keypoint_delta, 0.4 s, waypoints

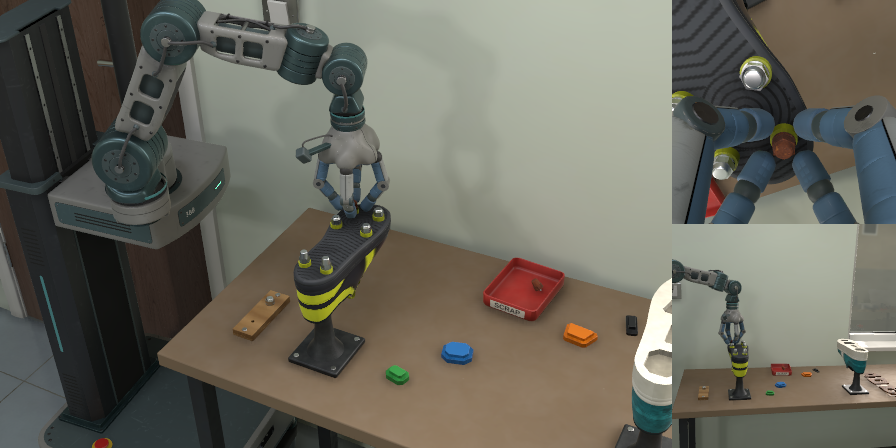R -21 937 1465, 0 100 0, 15 0 99, 27, tips 0 -23 157, 23 0 157, 0 23 157, -23 0 157. Base. Camera 1157, -3 56 83, 100 5 0

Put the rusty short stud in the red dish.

R500500499469500529531500473t500500500i500500500m500501500r500500500 B500500500
